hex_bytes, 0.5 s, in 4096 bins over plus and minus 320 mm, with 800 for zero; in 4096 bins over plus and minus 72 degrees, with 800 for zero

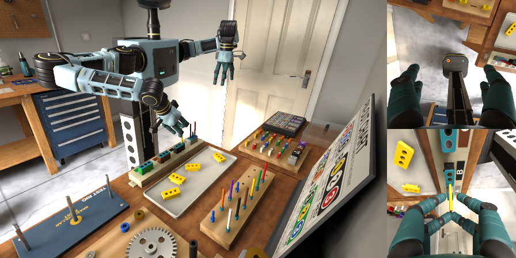R -51 358 694, 34 82 46, -78 -4 63, 18, tips 19 -17 131, 19 17 131, -19 5 124, -19 -5 124. L 152 221 963, 0 100 0, -48 0 -88, 112, tips 19 66 131, 19 -66 131, -19 -66 131, -19 66 131. Base. Camera 482, 1 46 89, 100 -2 0

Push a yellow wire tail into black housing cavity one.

83B801853800800800D738008008008008008008008008008008008007FD7F97FF800800800000800800800800800800800800800800800800800800800
